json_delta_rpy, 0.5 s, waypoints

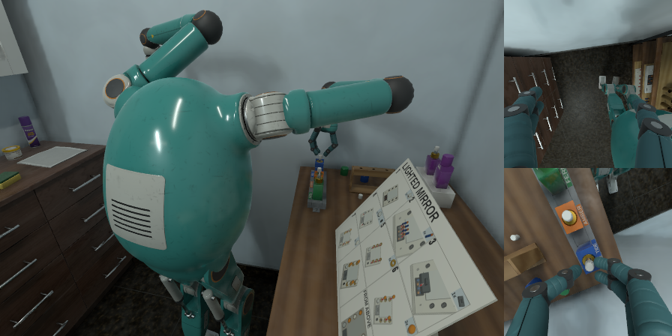R 446 -301 132, -1 5 -100, 17 98 5, 17, tips 0 -18 145, 12 16 146, -12 17 146. L 283 329 319, 0 0 -100, 0 -100 0, 126, tips 0 75 145, 12 -74 147, -12 -74 147. Base. Camera -564 -470 559, 81 38 -45, 42 -91 -3

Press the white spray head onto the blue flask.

{"right": {"position": {"x": 3.9, "y": 20.3, "z": 1.7}, "rotation": {"roll": -2.6, "pitch": -0.6, "yaw": 0.0}, "thumb": {"thumb_x": 0.0, "thumb_y": 0.4, "thumb_z": 0.0}, "index": {"index_x": 0.0, "index_y": 0.4, "index_z": 0.9}}, "left": {"position": {"x": 0.0, "y": 0.1, "z": -0.1}}, "base": {"forward": 0.0, "left": 0.1, "turn_left": 0.0}}
